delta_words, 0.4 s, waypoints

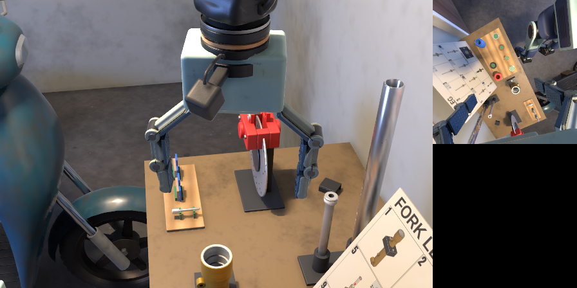R 15 401 451, 0 100 0, -100 0 8, 138. Base. Camera 810, -1 60 80, 100 1 0

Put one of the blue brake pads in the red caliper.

B510498500
